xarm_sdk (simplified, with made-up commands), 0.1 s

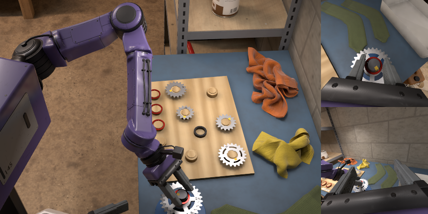R 505 -168 356, 73 68 -7, 69 -72 9, 94. L 561 53 137, 65 -25 -72, -36 -93 0, 44. Base. Camera 673 -536 1210, -18 62 -76, 96 28 0
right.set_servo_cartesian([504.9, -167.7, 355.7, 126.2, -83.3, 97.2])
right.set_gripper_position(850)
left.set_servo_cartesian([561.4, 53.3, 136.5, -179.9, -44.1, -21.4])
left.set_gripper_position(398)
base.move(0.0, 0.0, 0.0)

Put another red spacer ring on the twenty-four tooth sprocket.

right.set_servo_cartesian([505.1, -167.8, 355.6, 126.2, -83.3, 97.1])
left.set_servo_cartesian([561.5, 53.2, 129.4, -179.9, -44.1, -21.4])
left.set_gripper_position(308)
base.move(0.1, 0.0, 0.0)
